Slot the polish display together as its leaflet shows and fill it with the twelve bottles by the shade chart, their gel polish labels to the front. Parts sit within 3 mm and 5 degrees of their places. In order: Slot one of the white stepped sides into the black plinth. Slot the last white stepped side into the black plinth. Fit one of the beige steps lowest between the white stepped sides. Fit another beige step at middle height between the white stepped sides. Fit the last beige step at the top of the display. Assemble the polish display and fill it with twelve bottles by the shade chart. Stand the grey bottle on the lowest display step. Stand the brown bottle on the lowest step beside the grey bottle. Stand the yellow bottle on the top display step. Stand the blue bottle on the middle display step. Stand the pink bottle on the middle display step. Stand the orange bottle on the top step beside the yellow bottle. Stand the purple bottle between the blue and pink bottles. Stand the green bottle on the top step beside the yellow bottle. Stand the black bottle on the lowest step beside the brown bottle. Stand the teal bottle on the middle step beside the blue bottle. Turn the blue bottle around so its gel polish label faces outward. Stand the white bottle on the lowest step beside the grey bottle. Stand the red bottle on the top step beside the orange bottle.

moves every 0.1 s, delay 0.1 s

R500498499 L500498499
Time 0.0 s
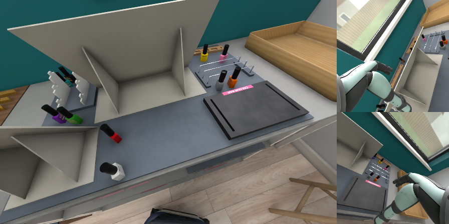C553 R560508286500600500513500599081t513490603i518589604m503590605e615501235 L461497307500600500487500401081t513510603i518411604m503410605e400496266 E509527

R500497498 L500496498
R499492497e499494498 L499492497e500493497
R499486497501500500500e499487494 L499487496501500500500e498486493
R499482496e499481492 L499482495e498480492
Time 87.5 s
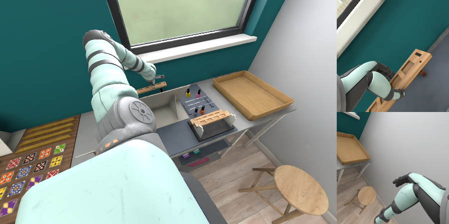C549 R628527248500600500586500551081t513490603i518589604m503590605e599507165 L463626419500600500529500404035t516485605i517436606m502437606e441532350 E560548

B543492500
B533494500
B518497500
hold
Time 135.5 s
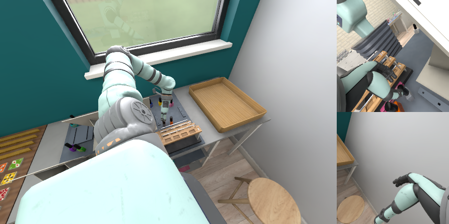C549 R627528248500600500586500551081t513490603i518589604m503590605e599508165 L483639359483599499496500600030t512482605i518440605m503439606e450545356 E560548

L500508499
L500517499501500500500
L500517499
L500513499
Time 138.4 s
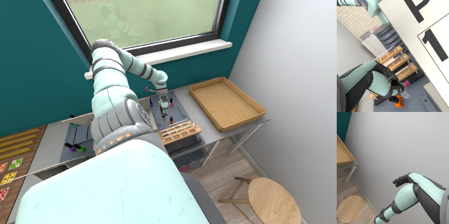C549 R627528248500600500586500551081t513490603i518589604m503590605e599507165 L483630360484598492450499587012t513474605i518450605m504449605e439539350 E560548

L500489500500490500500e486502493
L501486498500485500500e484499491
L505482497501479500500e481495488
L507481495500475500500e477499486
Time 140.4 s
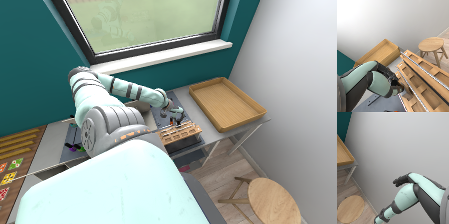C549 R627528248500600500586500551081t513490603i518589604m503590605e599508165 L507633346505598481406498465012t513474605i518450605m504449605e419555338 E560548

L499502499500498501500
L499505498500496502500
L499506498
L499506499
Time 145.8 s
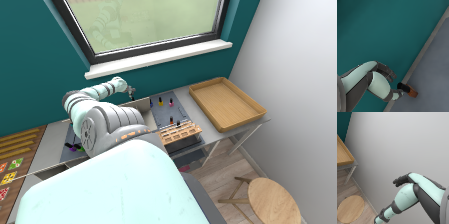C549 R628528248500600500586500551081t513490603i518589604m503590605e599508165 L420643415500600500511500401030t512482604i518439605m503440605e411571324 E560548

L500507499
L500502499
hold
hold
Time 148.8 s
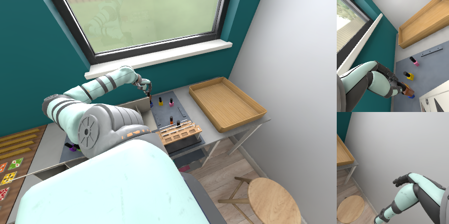C549 R628528248500600500586500551081t513490603i518589604m503590605e599508165 L462614391498600501439500421012t513475605i517450606m504451605e403566315 E560548

L540486465500525500500
L537493460499524500500
L533500456499523499500
L528506454499522499500
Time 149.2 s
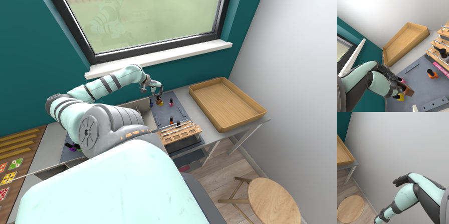C549 R628528248500600500586500551081t513490603i518589604m503590605e599508165 L479610375498600502415499448012t513475605i517450606m504451605e404567316 E560548

L525512453499521500500
L522517453499519500500e502514496
L521519453499517499500
L519523455500512499500
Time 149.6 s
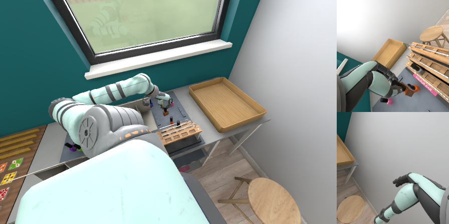C549 R628528248500600500586500551081t513490603i518589604m503590605e599508165 L491618353499600502402499478012t513475605i517450606m504451605e405572314 E560548

L517527461500506499500
L510528476499503500500
L503526491
L500517498
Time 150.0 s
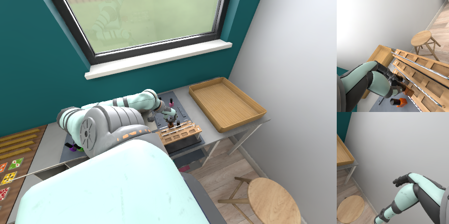C549 R628528248500600500586500551081t513490603i518589604m503590605e599508165 L496629343499600502401499484012t513475605i517450606m504451605e406579312 E560548

L499506499
hold
L500498499
hold
hold
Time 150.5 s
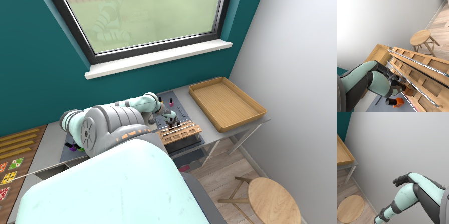C549 R628528248500600500586500551081t513490603i518589604m503590605e599508165 L496633342499600501401499484012t513475605i517450606m504451605e407582311 E560548

L500500499498500499500
L500503499496500499500
L499505499e502505499
L499505499
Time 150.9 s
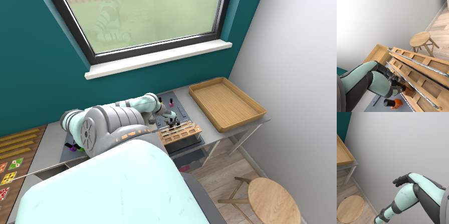C549 R628528248500600500586500551081t513490603i518589604m503590605e599508165 L496635342500600497401499484012t513475605i517450606m504451605e408583311 E560548

L499504499
L499502499
hold
L500499499
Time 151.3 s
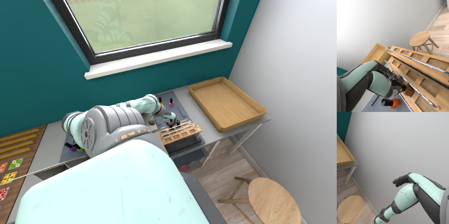C549 R627528248500600500586500551081t513490603i518589604m503590605e599508165 L496636342500600498401499484012t513475605i517450606m504451605e408584310 E560548

hold
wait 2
Lt499499500i501500500m500499500
Lt500501500i500501500m500501500
Li500499500m500499500
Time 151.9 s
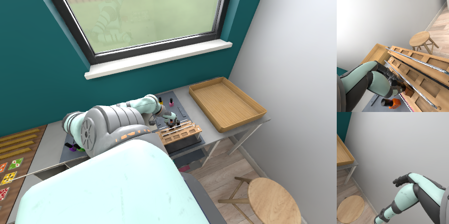C549 R628528248500600500586500551081t513490603i518589604m503590605e599508165 L496636342500600498401499484014t513476605i518449606m504450605e408584310 E560548

Lt500501500i499499500m500499500
Lt500501500i500498500m500498500
Lt500502500i500497500m500497500
Lt500504500i500494500m500494500
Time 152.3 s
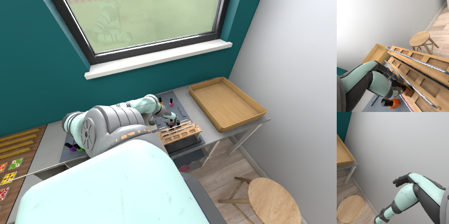C549 R627528248500600500586500551081t513490603i518589604m503590605e599508165 L496636342500600498401499484017t513477605i517447606m504448605e408584310 E560548

Lt500502499
Li500497499
hold
Lt500499500
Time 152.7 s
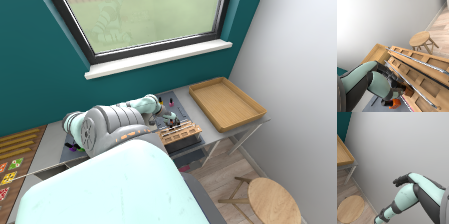C549 R628528248500600500586500551081t513490603i518589604m503590605e599508165 L496636342500600498401499484024t513480604i517442605m504443605e408584310 E560548

L500496499i501500500
L501486500500501500500
L503474501500503500500
L512464508501509499500
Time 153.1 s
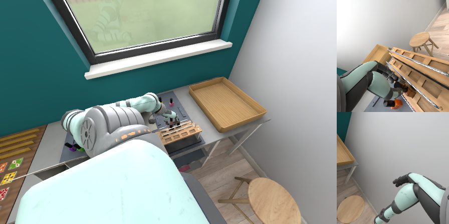C549 R628528248500600500586500551081t513490603i518589604m503590605e599508165 L497632342499600498401499485024t513479605i518442605m504443605e408582312 E560548

L521460515502515499500e515478539
L523465516501515500500
L520473513501511500500
L511484507501506499500
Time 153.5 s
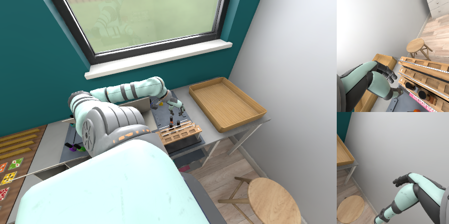C549 R627528248500600500586500551081t513490603i518589604m503590605e599508165 L506616349499600500400500506024t513479605i518442605m504443605e414571329 E560548

hold
hold
hold
hold
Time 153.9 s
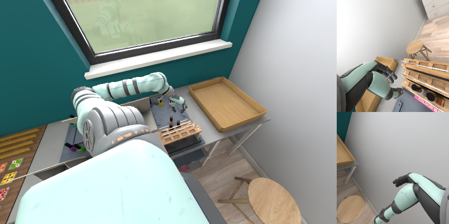C549 R627528248500600500586500551081t513490603i518589604m503590605e599508165 L507615350500600500400500508024t513479605i518442605m504443605e415570330 E560548

hold
hold
L500499499
hold
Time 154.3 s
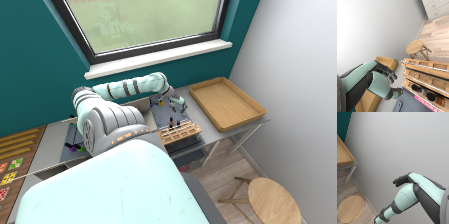C549 R627528248500600500586500551081t513490603i518589604m503590605e599508165 L507615350500600500400500508024t513479605i518442605m504443605e415570330 E560548

hold
hold
L500499499
L501499499
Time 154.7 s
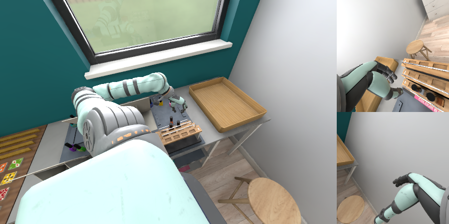C549 R627528248500600500586500551081t513490603i518589604m503590605e599508165 L507615350500600500400500508024t513479605i518442605m504443605e415570330 E560548

L505498496499502500500
L513497490498505499500
L522495485497509498500
L528493481496512498500e524491524
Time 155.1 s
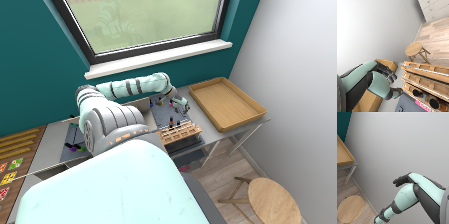C549 R628528248500600500586500551081t513490603i518589604m503590605e599508165 L513615346501600497401502516024t513479605i518442605m504443605e420570335 E560548

L531491479496514499500e530483529
L530489478496514500500e533478529
L527487480497513502500e533473527
L521484486499512503500e532465523
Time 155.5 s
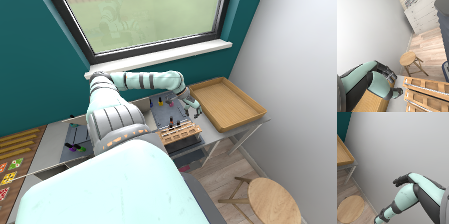C549 R627528248500600500586500551081t513490603i518589604m503590605e599508165 L526611337499600492407502535024t513479605i518442605m504443605e433560347 E560548

L515482494501508504500e529457518
L509479503502503504500e524452510
L503475512503499504500e515449502
L498472520504494503500e507449494
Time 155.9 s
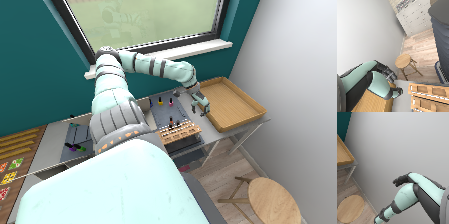C549 R627528248500600500586500551081t513490603i518589604m503590605e599508165 L530604338492600495409495542024t513479605i518442605m504443605e442545352 E560548

L495470526504490501500e498454488
L492468528503488498500
L489468527503487497500e487470482
L487471525502486496500e486478482
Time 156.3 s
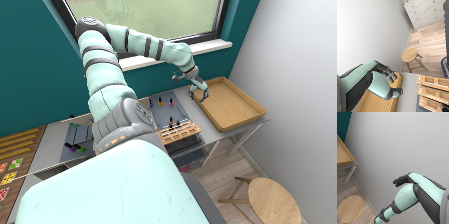C549 R627528248500600500586500551081t513490603i518589604m503590605e599507165 L528591350493600499404493527024t513479605i518442605m504443605e442524347 E560548

L488474521501488495500e485485484
L490480516501490496500e488490487
L493486510501493497500e492494491
L496492504
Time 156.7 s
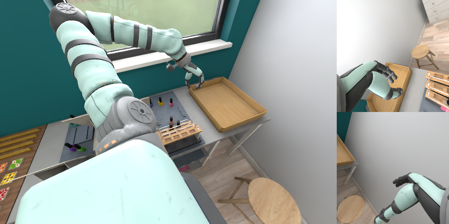C549 R627528248500600500586500551081t513490603i518589604m503590605e599508165 L523581359500600500400500509024t513479605i518442605m504443605e435516339 E560548

L498496500500499500500
L499499499
hold
hold
hold
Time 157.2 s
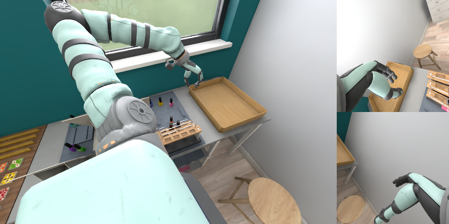C549 R627528248500600500586500551081t513490603i518589604m503590605e599508165 L523580359500600500400500508024t513479605i518442605m504443605e435515338 E560548

hold
L499498498
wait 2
L491500496500506500500t500502500i500498500m500498500
L482505494499513500500t500503500i500497500m500497500
L476519492497520500500m500497500
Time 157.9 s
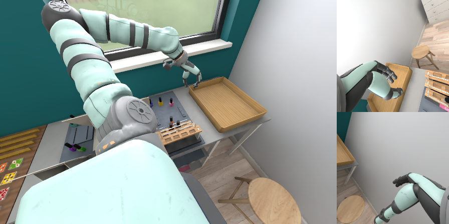C549 R627528248500600500586500551081t513490603i518589604m503590605e599508165 L520581358500600500401500515025t513479605i518442605m504442605e434515338 E560548

L472534491496527501500
L472539491496531502500
L473540492497533503500
L475538494497534503500
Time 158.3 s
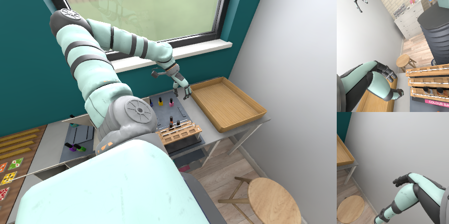C549 R627528248500600500586500551081t513490603i518589604m503590605e599508165 L509596355497600495416500553030t513482605i518440605m504439605e434519340 E560548

L476536496497534504500
L477533501498534504500
L477531507499533504500e526517518
L478528515499533505500
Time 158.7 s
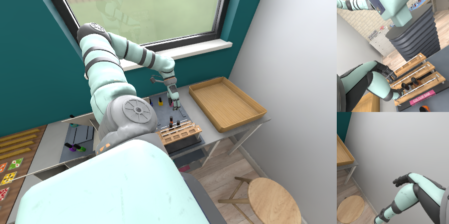C549 R627528248500600500586500551081t513490603i518589604m503590605e599508165 L498612354490599494453501588030t513482605i518439605m504439605e441527348 E560548

L480523522500534506500
L482519527501534506500
L486514531502534505500
L487510534502534505500
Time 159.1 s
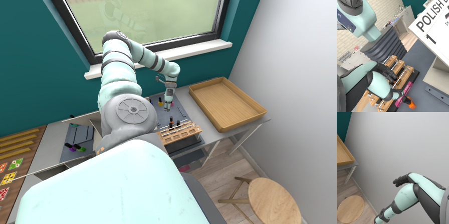C549 R627528248500600500586500551081t513490603i518589604m503590605e599508165 L488623367482598501509501600030t513482605i518439605m504439605e456536356 E560548

L488507537503534505500
L488506538504534505500
L488507539504533504500e519510504
L487508541504533504500
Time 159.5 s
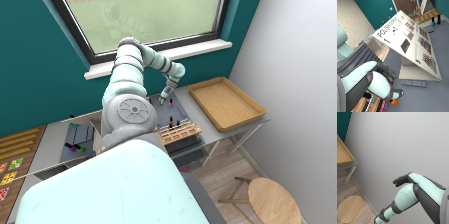C549 R627528248500600500586500551081t513490603i518589604m503590605e599508165 L483627382479597512551500586030t513482605i518439605m504439605e462540358 E560548

L487508543505534504500
L486511545506534503500
L486515544506531502500
L489519534505525501500
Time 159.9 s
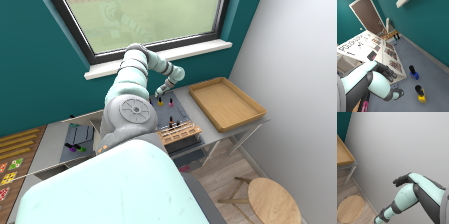C549 R627528248500600500586500551081t513490603i518589604m503590605e599508165 L477632402485595526586500551030t513482605i518439605m504439605e467545359 E560548

L494519521504518501500
L497511510503510500500
L499504503
L500499500502501500500
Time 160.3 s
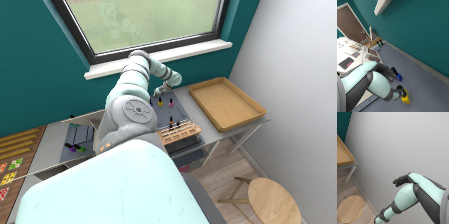C549 R627528248500600500586500551081t513490603i518589604m503590605e599508164 L475639410490594531595500531030t513482605i518439605m504439605e467551359 E560548

L500498499
hold
hold
hold
L500498499
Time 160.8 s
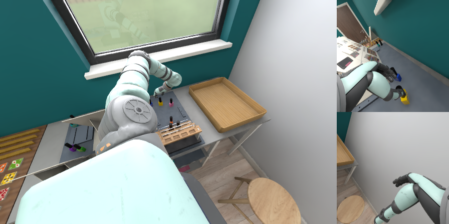C549 R627528248500600500586500551081t513490603i518589604m503590605e599508165 L475640411490594532595500530030t513482605i518439605m504439605e467551359 E560548

hold
L501497499
hold
L500498499
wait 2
L499508498
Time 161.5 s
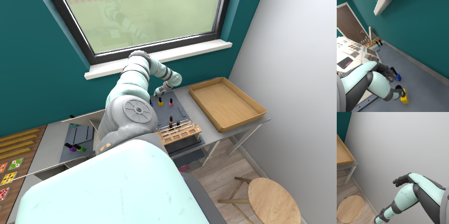C549 R627528248500600500586500551081t513490603i518589604m503590605e599508165 L475639411490594533595500530030t513482605i518439605m504439605e468552359 E560548

L499517498500501499500
L499517498
L499513499
L499508498
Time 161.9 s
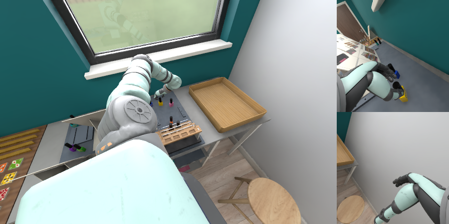C549 R627528248500600500586500551081t513490603i518589604m503590605e599508165 L475646411491594532596499529030t513482605i518439605m504439605e470557359 E560548

L500502498
hold
L500498499
hold
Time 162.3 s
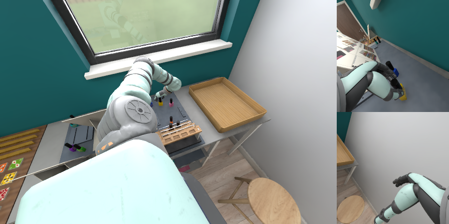C549 R627528248500600500586500551081t513490603i518589604m503590605e599508165 L475648411491594533596499529030t513482605i518439605m504439605e470558359 E560548

hold
Lt501493500i500506500m500506500
Lt501491500i500509500m500511500
Li500510500
hold
Lt500497500m500504500
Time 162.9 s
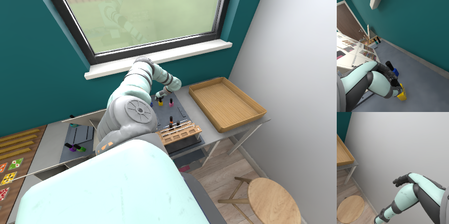C549 R627528248500600500586500551081t513490603i518589604m503590605e599508165 L475648411491594532596499529015t514475605i518448605m503448606e470558359 E560548

Lt500494499m500506499
Lt500492498i499503500m500507498
Lt500490498i499504500m500508497
Lt500488497m501508496
